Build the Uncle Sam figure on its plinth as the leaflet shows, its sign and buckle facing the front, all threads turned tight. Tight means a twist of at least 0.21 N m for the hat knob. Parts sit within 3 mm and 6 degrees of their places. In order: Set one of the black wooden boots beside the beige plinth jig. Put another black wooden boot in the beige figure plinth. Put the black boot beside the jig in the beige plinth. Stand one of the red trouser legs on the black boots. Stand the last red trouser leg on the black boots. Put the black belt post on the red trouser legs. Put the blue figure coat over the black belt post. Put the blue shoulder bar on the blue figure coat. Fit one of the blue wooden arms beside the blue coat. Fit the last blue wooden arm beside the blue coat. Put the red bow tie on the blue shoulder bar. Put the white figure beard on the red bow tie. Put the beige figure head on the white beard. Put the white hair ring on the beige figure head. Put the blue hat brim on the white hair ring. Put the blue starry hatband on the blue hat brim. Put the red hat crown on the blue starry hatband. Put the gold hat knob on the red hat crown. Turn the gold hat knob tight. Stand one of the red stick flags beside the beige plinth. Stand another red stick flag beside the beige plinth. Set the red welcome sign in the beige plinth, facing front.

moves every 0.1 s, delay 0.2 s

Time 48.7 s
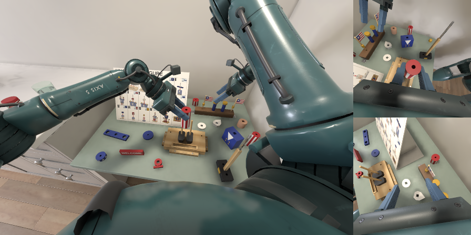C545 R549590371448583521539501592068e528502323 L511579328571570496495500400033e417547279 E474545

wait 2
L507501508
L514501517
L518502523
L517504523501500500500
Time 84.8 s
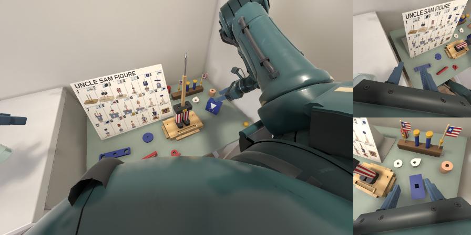C551 R558617376446576536557501582063e538519337 L393566297511582555598499481045e373531193 E471552

hold
R499501501
hold
hold
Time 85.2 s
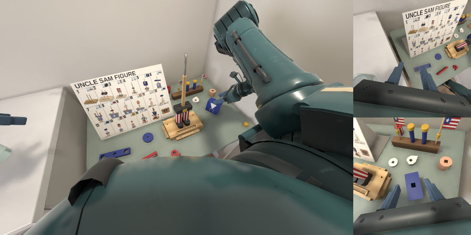C551 R558622377448576538559501581063e537526338 L394566297511582555598499481045e373531193 E471552

R499508501e495512501
R498517502e492524502
R497521502e490527501
R497519502e491526500
R498515502e491522499
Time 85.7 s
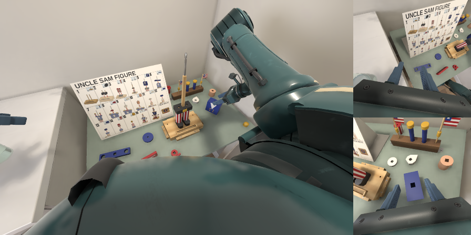C551 R558625377448577538559501581063e535531339 L394566297511582555598499481045e373531193 E471552

R498511502e492517498
R498508501e493513498
R499505500e496509499
R500503500e497507499
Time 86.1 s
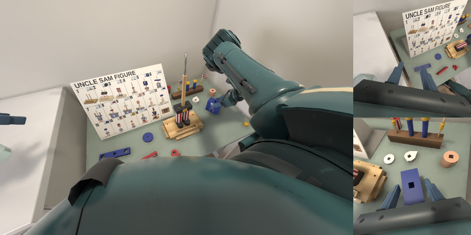C551 R557631378448577538559501581063e532540338 L393566297511582555598499481045e373531193 E471552

Re497503499
hold
R500500500500500500460
R500501500500500500460
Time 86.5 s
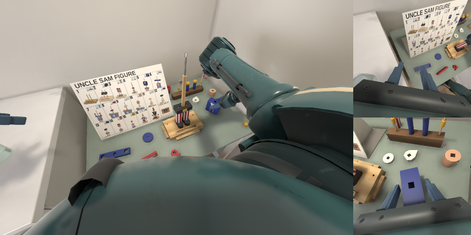C551 R556633378448577538559501581063e530543338 L393566297511582556598499481045e373531193 E471552

R500500500500500500460
R500500500500500500460
R500500500500500500460
R500500500500500500490
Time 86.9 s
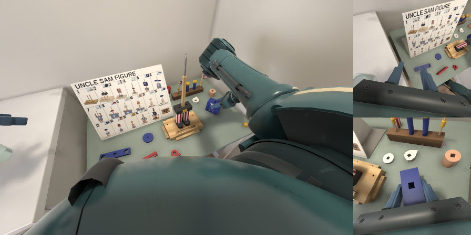C551 R556634378448577538559501581044e530544338 L394567297511582555598499481045e373531193 E471552

R500500500500500500490
R500500500500500500490
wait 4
R500491500
R499482499500499500500
R495471496501496500500
R492464492500493500500
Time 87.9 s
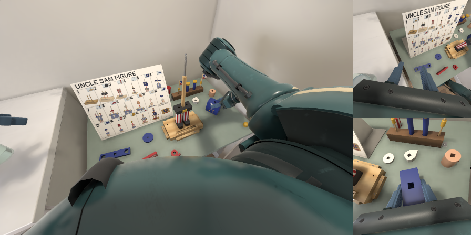C551 R556633378448577538559501581044e530543338 L393567297511582555598499481045e373531192 E471552

R487457488500490500500
R484455485500487500500e484469492
R483454483500485500500
R483454483500485501500
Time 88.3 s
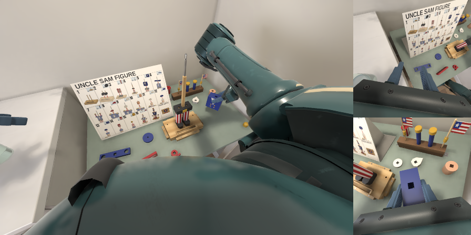C551 R553618375445577533552500586044e525534336 L393567297511582555598499481045e373531192 E471552

R483453483500485501500
R483454483500485500500
R483454483500485500500e490466484
R484453483500485501500e496458482
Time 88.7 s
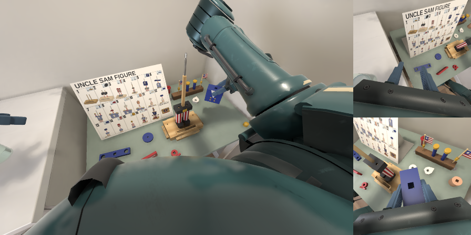C551 R546599368439577521533500594044e518521332 L393566297511582555598499481045e373531193 E471552

R485453483500485501500e502451478
R485453483500486500500e505450474
R485453483500486500500e507453471
R486453484499486500500e511454468
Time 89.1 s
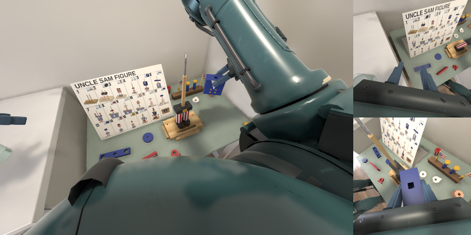C551 R540579361436576508512500599044e516505324 L393566297511582555598499481045e373531193 E471552

R486453484499485500500e512459467
R487452484500485500500e512464467
R486453484500486501500e508471469
R486453484500486501500e511474469
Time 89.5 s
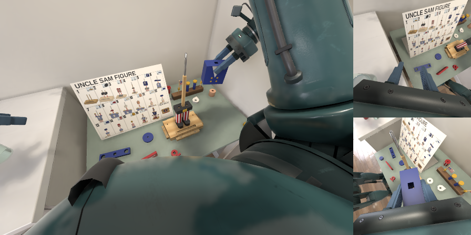C551 R534560354436577494491500600044e519486311 L394566297511582555598499481045e373531193 E471552

R486454483500486501500e507480471
R485455483500486500500e501486475
R483463484500488500500
R483472486500490500500
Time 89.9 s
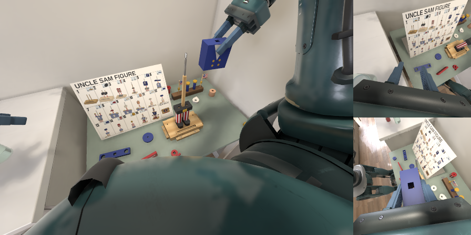C551 R528540347438576481471500596044e523475298 L393566297511582555598499481045e373531193 E471552

R485485490e497496487
R488496494e500496490
R492501496e503496494
R496501498500500501500e504497496
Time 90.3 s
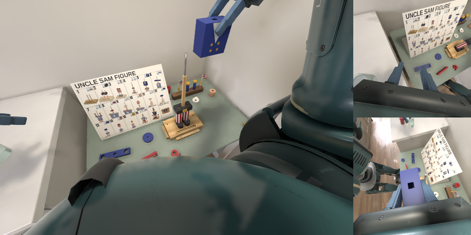C551 R522528341442577473458500591044e521472290 L394566297511582555598499481045e373531193 E471552

R498500499e504498498
hold
hold
hold
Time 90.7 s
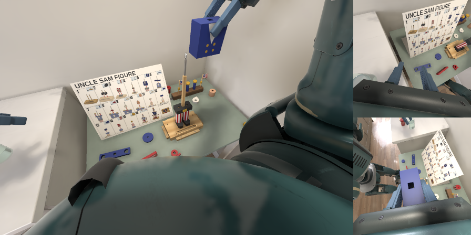C551 R519528340441576473458500591044e522471288 L394566297511582555598499481045e373531193 E471552

R492500505
R483500510
R475502516499500499500
R472503518
